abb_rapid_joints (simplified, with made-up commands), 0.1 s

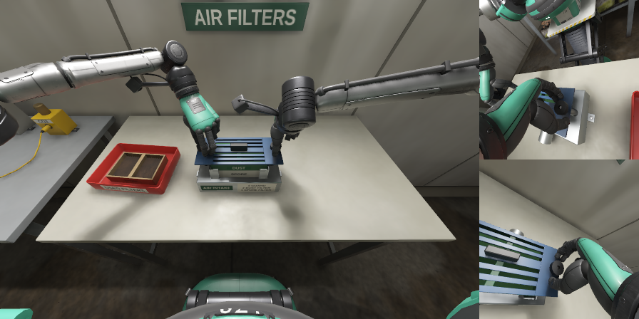R joints 124 40 -117 123 63 -77 103, 480 -109 941, 0 -1 -100, 96 -28 0, 42, tips 15 17 124, 24 75 125, 6 75 125, -10 41 62, -21 40 56. L joints 105 33 -101 77 133 -91 -100, 479 108 943, 0 2 -100, 79 62 1, 43, tips 15 -18 124, 24 -76 126, 7 -76 125, -10 -41 63, -22 -40 57. Torso joints 227. Base. Head 0 41. Camera 146 0 1273, 65 0 -76, 0 -100 0
T_ROB_R: MoveAbsJ [124.1,40.5,-117.4,123.3,63.3,-76.9,103.0], v10, fine, tool0;
T_ROB_R: g_MoveTo 42.4;
T_ROB_R: Set_thumb [15.0,17.4,124.3];
T_ROB_R: Set_index [24.1,74.6,125.0];
T_ROB_R: Set_middle [5.8,75.0,125.1];
T_ROB_R: Set_ring [-9.6,40.9,61.7];
T_ROB_R: Set_little [-21.4,39.6,55.9];
T_ROB_L: MoveAbsJ [105.4,33.3,-101.5,77.0,133.0,-91.1,-100.4], v10, fine, tool0;
T_ROB_L: g_MoveTo 42.6;
T_ROB_L: Set_thumb [15.2,-18.3,124.4];
T_ROB_L: Set_index [24.3,-75.8,125.8];
T_ROB_L: Set_middle [6.6,-76.1,125.5];
T_ROB_L: Set_ring [-10.3,-40.5,63.1];
T_ROB_L: Set_little [-21.7,-39.7,56.5];
Set_torso [226.9];
Set_base [0.0,0.0,0.0];
Set_head [-0.2,41.4];

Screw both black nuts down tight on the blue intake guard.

T_ROB_R: MoveAbsJ [125.0,51.0,-119.6,125.6,62.5,-57.1,71.7], v500, fine, tool0;
T_ROB_R: Set_thumb [14.8,18.1,124.2];
T_ROB_R: Set_index [24.0,74.7,124.9];
T_ROB_R: Set_middle [5.8,75.1,125.1];
T_ROB_R: Set_ring [-9.7,41.1,63.2];
T_ROB_R: Set_little [-21.4,39.6,57.9];
T_ROB_L: MoveAbsJ [107.1,43.7,-103.2,89.3,132.4,-72.4,-76.4], v500, fine, tool0;
T_ROB_L: g_MoveTo 43.2;
T_ROB_L: Set_thumb [15.3,-18.1,124.4];
T_ROB_L: Set_index [24.3,-75.9,125.8];
T_ROB_L: Set_middle [6.6,-75.8,125.4];
T_ROB_L: Set_ring [-10.4,-40.6,65.0];
T_ROB_L: Set_little [-21.9,-39.9,58.0];
Set_torso [227.9];
Set_base [0.0,-0.2,0.0];
